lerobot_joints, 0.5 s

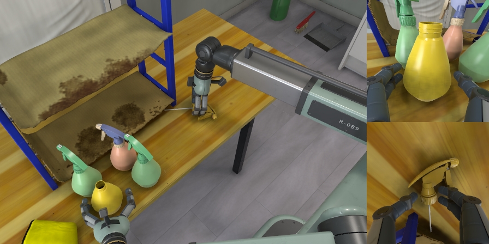R joints -10 89 183 7 -84 -137, 658 -35 25, 6 14 -99, -83 55 3, 40, tips 0 -29 146, 12 28 147, -12 28 147. L joints 46 70 58 77 -65 -13, 574 398 35, 86 -38 -34, -40 -91 0, 104, tips 0 61 145, 12 -60 147, -12 -60 147. Torso joints 522. Camera 140 487 874, 46 -41 -79, -68 -73 -2
{"right_j1.pos": -9.6, "right_j2.pos": 88.6, "right_j3.pos": 182.8, "right_j4.pos": 7.4, "right_j5.pos": -84.0, "right_j6.pos": -137.1, "right_grip.pos": 32, "right_thumb_x.pos": 0.0, "right_thumb_y.pos": -29.3, "right_thumb_z.pos": 145.6, "right_index_x.pos": 11.5, "right_index_y.pos": 27.9, "right_index_z.pos": 146.6, "right_middle_x.pos": -11.5, "right_middle_y.pos": 27.9, "right_middle_z.pos": 146.6, "left_j1.pos": 45.6, "left_j2.pos": 70.1, "left_j3.pos": 57.6, "left_j4.pos": 76.7, "left_j5.pos": -64.7, "left_j6.pos": -13.4, "left_grip.pos": 82, "left_thumb_x.pos": 0.0, "left_thumb_y.pos": 61.2, "left_thumb_z.pos": 145.4, "left_index_x.pos": 11.5, "left_index_y.pos": -59.7, "left_index_z.pos": 146.8, "left_middle_x.pos": -11.5, "left_middle_y.pos": -59.7, "left_middle_z.pos": 146.8, "t1.pos": 521.8}

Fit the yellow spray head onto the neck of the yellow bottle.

{"right_j1.pos": -9.6, "right_j2.pos": 88.5, "right_j3.pos": 182.6, "right_j4.pos": 7.4, "right_j5.pos": -83.9, "right_j6.pos": -137.1, "right_grip.pos": 24, "right_thumb_x.pos": 0.0, "right_thumb_y.pos": -24.3, "right_thumb_z.pos": 145.6, "right_index_x.pos": 11.5, "right_index_y.pos": 22.9, "right_index_z.pos": 146.6, "right_middle_x.pos": -11.5, "right_middle_y.pos": 22.9, "right_middle_z.pos": 146.6, "left_j1.pos": 45.4, "left_j2.pos": 70.1, "left_j3.pos": 57.9, "left_j4.pos": 76.8, "left_j5.pos": -64.5, "left_j6.pos": -13.4, "left_grip.pos": 75, "left_thumb_x.pos": 0.0, "left_thumb_y.pos": 55.2, "left_thumb_z.pos": 145.4, "left_index_x.pos": 11.5, "left_index_y.pos": -55.7, "left_index_z.pos": 146.9, "left_middle_x.pos": -11.5, "left_middle_y.pos": -55.7, "left_middle_z.pos": 146.9, "t1.pos": 521.8}
